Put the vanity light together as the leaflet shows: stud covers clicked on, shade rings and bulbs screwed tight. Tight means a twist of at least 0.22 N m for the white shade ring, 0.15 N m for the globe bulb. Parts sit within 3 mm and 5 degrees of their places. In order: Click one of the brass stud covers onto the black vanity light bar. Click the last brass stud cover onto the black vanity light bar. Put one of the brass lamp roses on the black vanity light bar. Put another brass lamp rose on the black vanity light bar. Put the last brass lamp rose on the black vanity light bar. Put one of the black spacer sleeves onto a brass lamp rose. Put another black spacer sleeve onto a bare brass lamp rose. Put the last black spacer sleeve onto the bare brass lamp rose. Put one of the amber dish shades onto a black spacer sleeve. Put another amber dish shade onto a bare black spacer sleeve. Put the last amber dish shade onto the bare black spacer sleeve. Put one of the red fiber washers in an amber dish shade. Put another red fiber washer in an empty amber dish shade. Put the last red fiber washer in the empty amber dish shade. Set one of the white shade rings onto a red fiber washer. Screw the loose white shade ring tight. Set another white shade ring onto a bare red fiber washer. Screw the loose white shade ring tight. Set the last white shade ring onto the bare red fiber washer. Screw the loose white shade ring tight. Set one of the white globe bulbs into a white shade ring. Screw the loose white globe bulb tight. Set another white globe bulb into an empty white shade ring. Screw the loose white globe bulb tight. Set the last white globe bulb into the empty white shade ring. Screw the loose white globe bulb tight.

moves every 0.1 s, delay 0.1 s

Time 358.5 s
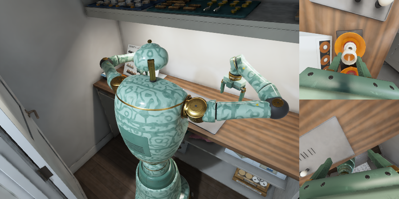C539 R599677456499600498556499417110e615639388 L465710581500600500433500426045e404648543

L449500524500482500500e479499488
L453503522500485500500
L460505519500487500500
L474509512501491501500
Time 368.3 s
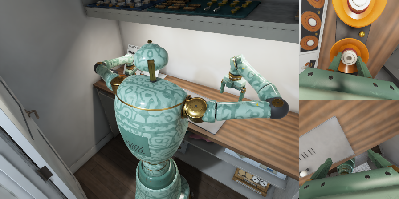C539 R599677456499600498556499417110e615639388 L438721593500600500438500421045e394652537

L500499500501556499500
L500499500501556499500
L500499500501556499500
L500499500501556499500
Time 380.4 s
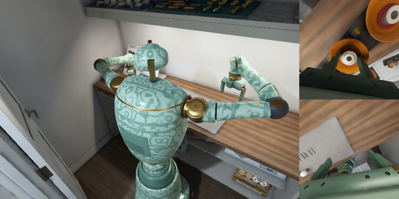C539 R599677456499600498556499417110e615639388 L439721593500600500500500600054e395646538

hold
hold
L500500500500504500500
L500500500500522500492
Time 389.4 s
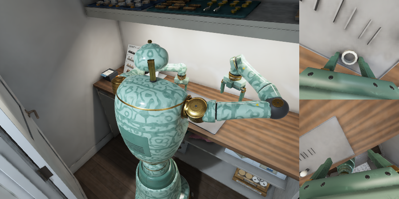C539 R599677456499600498556499417110e615639388 L543734556500600500409500542056e474662542

hold
hold
L500500499500500500492
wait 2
L499499500
hold
L500498500
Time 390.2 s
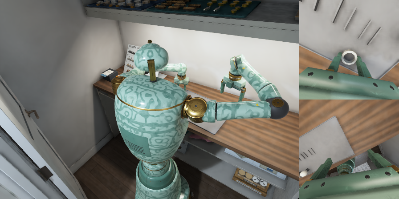C539 R599677456499600498556499417110e615639388 L543734556500600500409500542045e474662542

L500494500
L499487500500499500500
L494477501500496500500
L489470503500492500500
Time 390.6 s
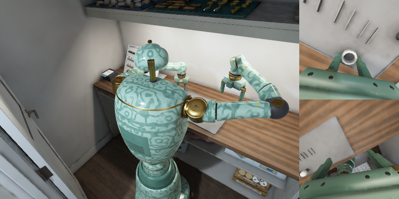C539 R599677456499600498556499417110e615639388 L543730556500600500409500541045e473661543

L480469507500489500500
L472473510499488500500
L465478512499487500500
L461483514499487501500e464483510
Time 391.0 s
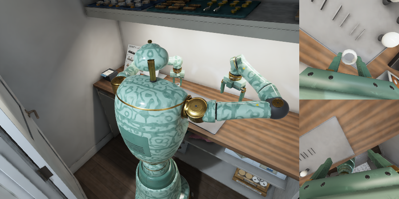C539 R599677456499600498556499417110e615639388 L534718560501600500403501526045e464653547

L458486515499486501500
L457488516500485501500
L455491516500483501500
L454493516499483500500
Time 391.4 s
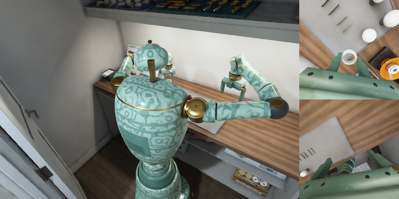C539 R599677456499600498556499417110e615639388 L516713566500600501400500505045e447647551

L454494517499483500500
L453495518500482501500
L454497517500482501500
L455498517499482500500
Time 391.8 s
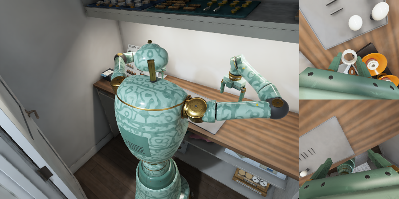C539 R599677456499600498556499417110e615639388 L496710574500600500402500479045e430645551

L455498517499482500500e466496492
L455498517500482500500
L456499517500483501500
L455500517500483501500
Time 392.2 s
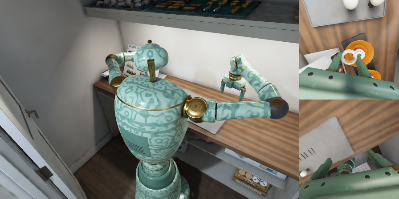C539 R599677456499600498556499417110e615639388 L477710582501600500411500454045e415644547

L455500517500482500500
L455500517500482500500
L455500518500482500500
L454500518500482500500
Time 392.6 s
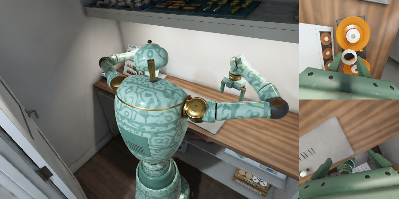C539 R599677456499600498556499417110e615639388 L457710589500600500427500432045e403646543

L453500518500483501500
L452499519500483501500
L452499519500483500500
L450500519501482500500
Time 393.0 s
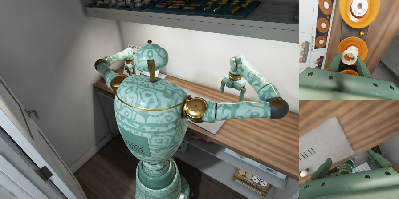C539 R599677456499600498556499417110e615639388 L437710597500600499447500415045e396647538

L450500520501483501500e493499495
L451501520501484501500
L457503518501487500500
L463506515500489500500
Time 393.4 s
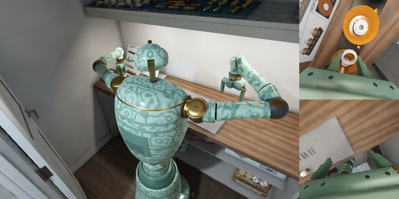C539 R599677456499600498556499417110e615639388 L416710605500600500469500405045e393648536

L476508510500492501500
L490510505501496501500
L497508501
L500503500
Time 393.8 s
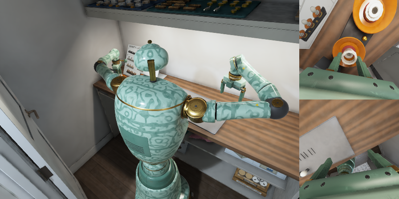C539 R599677456499600498556499417110e615639388 L407714609500600500479500402045e394649538

L500501500
hold
hold
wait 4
L501499499
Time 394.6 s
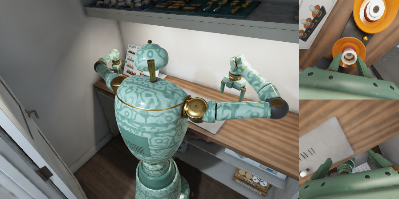C539 R599677456499600498556499417110e615639388 L407715609500600500478500402045e394650538

hold
hold
hold
L500503500
L500506500
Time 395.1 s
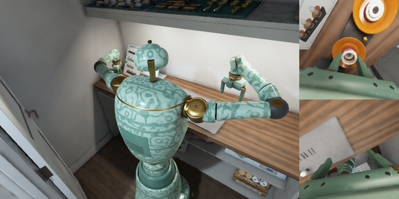C539 R599677456499600498556499417110e615639388 L407715609500600500478500402045e394650538

L500507500
L500507501
L500508500
L500508500
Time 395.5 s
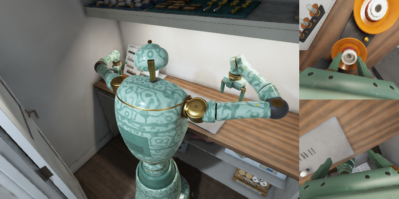C539 R599677456499600498556499417110e615639388 L407718609500600500478500402045e395651538

L500505500
L501503499
hold
hold
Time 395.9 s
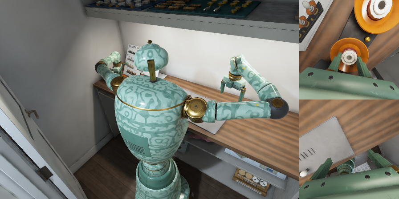C539 R599677456499600498556499417110e615639388 L407720609499600500478500402045e395652538

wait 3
L501502499500520499500
L501501499500541499500
L501501499501549499500e499499500
L501501499501550499500
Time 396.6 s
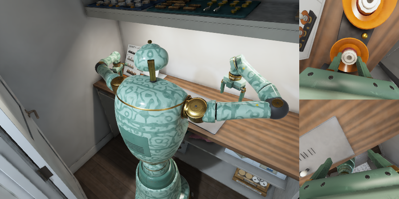C539 R599677456499600498556499417110e615639388 L407720609499600500451500413045e395652538

L501501499501551499500
L500501499501551499500
L500501499501551499500
L500501499501550498500
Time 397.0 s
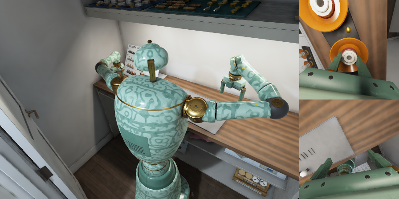C539 R599677456499600498556499417110e615639388 L407720609499600500409499459045e395652538

L500501499500550498500
L500501499500547498510
L500501499500530498509
L500500499500512498500
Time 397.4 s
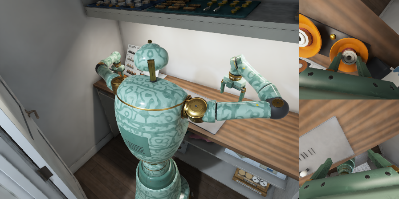C539 R599677456499600498556499417110e615639388 L407720609499600500408499538045e395654538

hold
hold
hold
L500500499500496499500
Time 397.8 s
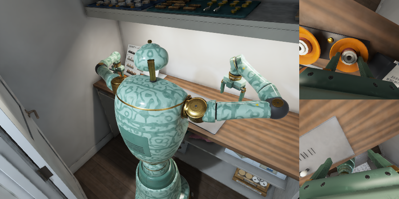C539 R599677456499600498556499417110e615639388 L407720609499600500412499548054e395654538

L500500500500478500500e501497502
L500499500499459500500
L500498500499449500500
L500499500499447500500
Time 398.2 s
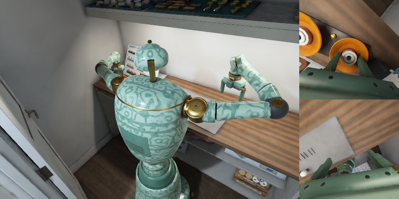C539 R599677456499600498556499417110e615639388 L407720609500600500402500518054e395653538

L500500500500447500500
L500500499500447500500e499494500
L499500499499447500500
L500499500499447500500
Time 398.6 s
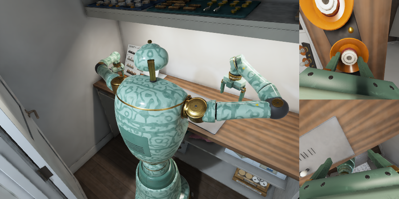C539 R599677456499600498556499417110e615639388 L407720609500600500418500443054e395652538

L500500500499448500500
L500499500499448500500
L500499499499447500500
L500500499499447501500
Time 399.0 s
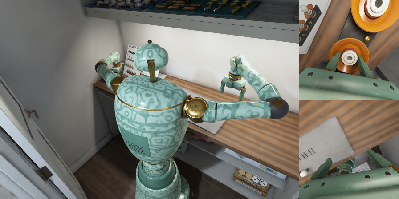C539 R599677456499600498556499417110e615639388 L407720609500600500482500402054e395652538

L499500499499447501500e501495500
L500499500499447500500
L500499500499447500500
L500500499499448500500
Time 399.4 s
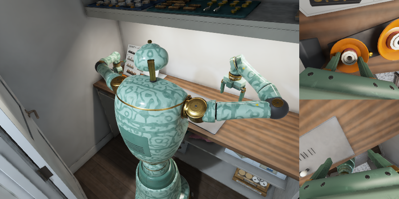C539 R599677456499600498556499417110e615639388 L407720609500600500557500418054e396650539

L500500499499448500500
L499500499499447500500
L500499500499447500500
L500499500500447500500
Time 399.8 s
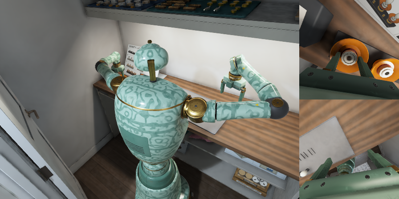C539 R599677456499600498556499417110e615639388 L407720609500600500598500482054e396650539

L500499500500447500500
L500500499499447500500
L500500499499447500500
L500499500499451500500
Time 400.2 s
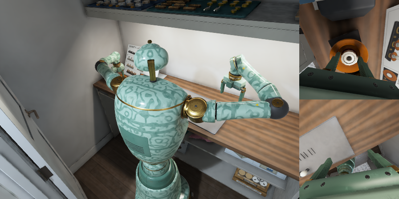C539 R599677456499600498556499417110e615639388 L407720609500600500588500548054e396649539

L499499500500469500500
hold
hold
L500500499500500500485
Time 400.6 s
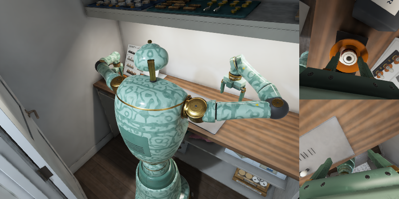C539 R599677456499600498556499417110e615639388 L407720609500600500547500588054e396649539

hold
hold
L500499500
L500499500500504500492
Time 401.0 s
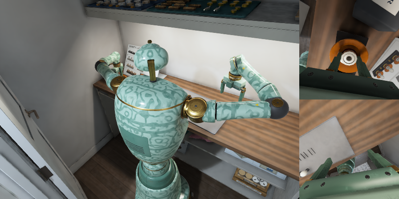C539 R599677456499600498556499417110e615639388 L407720609500600500547500588045e396649539

L500499500500522500500
L500499500500542500500
L500499500501551500500
L500499500501553500500
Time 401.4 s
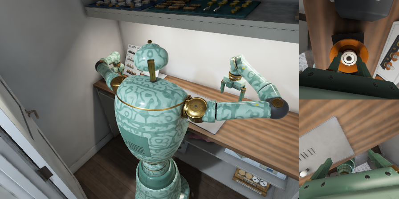C539 R599677456499600498556499417110e615639388 L407720609500600500579500562045e396650539

L500499500501553500500
L500499500501553499500
L500499500501553499500e499499498
L500499500502553499500
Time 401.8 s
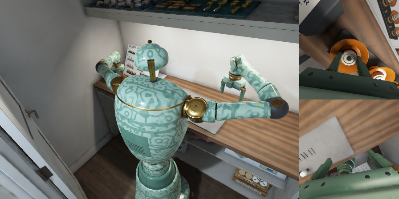C539 R599677456499600498556499417110e615639388 L407721609499600499599501488045e396652539

L500499500502553498500
L500499500501553498500
L500499500501552499500
L500499500501553499500
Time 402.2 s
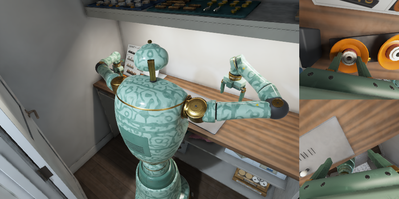C539 R599677456499600498556499417110e615639388 L407721609499600500562500421045e396652539

L499499500501553499500
L499499500501552499500e499500500
L499499500501552499500
L500499500501553499500
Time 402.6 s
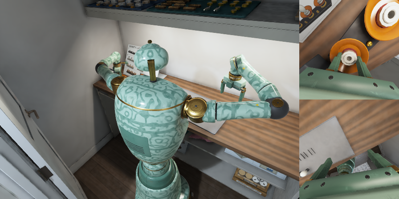C539 R599677456499600498556499417110e615639388 L407721609499600500488500401045e395653538

L500499501501553499500
L500499501501553499500
L499499501501553499500e500499501
L499499501501553498500
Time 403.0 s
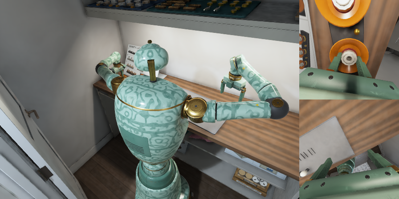C539 R599677456499600498556499417110e615639388 L407721609499600499421499438045e395654538

L500499501501553498500
L500499501501553498500
L500499501501553498500
L500499501501549498500
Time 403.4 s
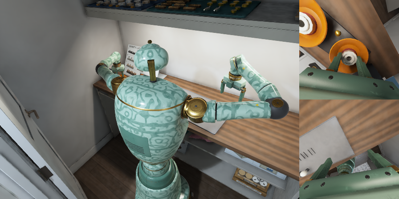C539 R599677456499600498556499417110e615639388 L407721609498600499401499512045e395655538

L500499501501531498500
hold
L500499501501502498500
hold
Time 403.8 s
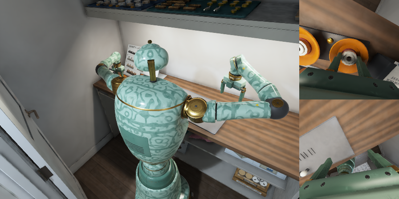C539 R599677456499600498556499417110e615639388 L407721609498600500412499548045e395656538

hold
L500500500500500500500
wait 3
L500500500500500500510
L500500500500500500509
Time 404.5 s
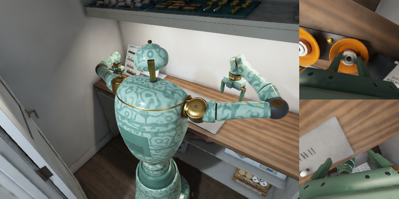C539 R599677456499600498556499417110e615639388 L407721609498600500413499548045e395656538

L500500500500498499500
L500499500500481498500
L500498500500461499500
L500498500500450500500
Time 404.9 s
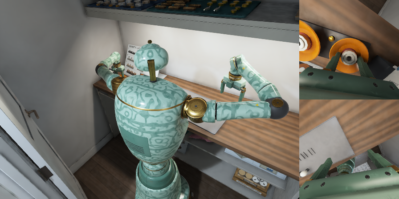C539 R599677456499600498556499417110e615639388 L407721609500600500405500531054e395656538

L500499500500447500500
L500500500499447500500
L500500499499447500500
L500499499499447500500e500495500
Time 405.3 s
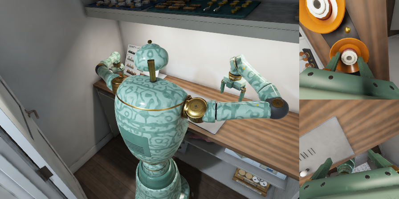C539 R599677456499600498556499417110e615639388 L407721609500600500411500455054e395655538

L499499499499447500500
L500499500499447500500
L500500500499447500500
L500500500499447500500
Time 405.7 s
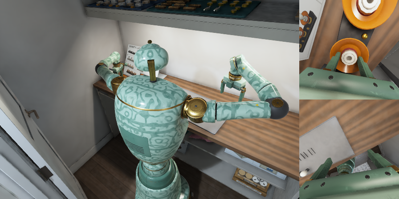C539 R599677456499600498556499417110e615639388 L407721609500600500469500405054e395654538

L500500499499448501500
L500499499499448501500
L500499499499447500500e500494499
L500500500500447500500
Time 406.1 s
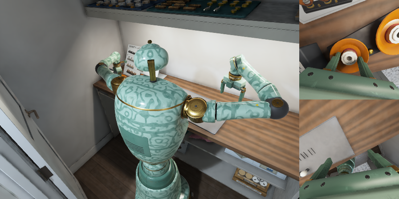C539 R599677456499600498556499417110e615639388 L407721609500600500544500410054e395654538

L500500500499447500500
L500500499499447500500
L500499499499447500500
L499499499499447500500
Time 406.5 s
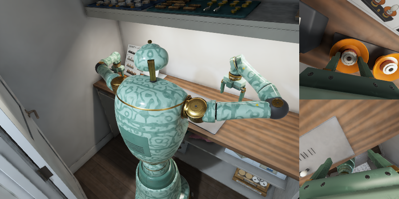C539 R599677456499600498556499417110e615639388 L407721609500600500591500459054e395652538

L499499500499447500500
L500500500499448500500
L500500499499447500500e501494501
L500499499500447501500
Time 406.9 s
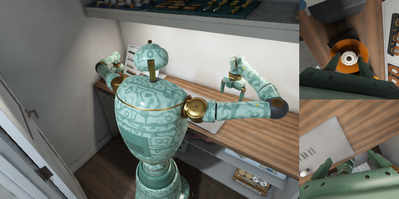C539 R599677456499600498556499417110e615639388 L407721609500600499590500544054e396652539

L500499500500448500500
L500500500500465500500
L499500500500486500500
hold
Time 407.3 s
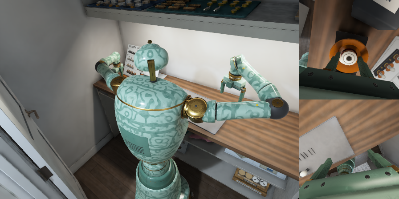C539 R599677456499600498556499417110e615639388 L407721609500600500548500588054e396650539

L500499499500500500485
hold
hold
hold
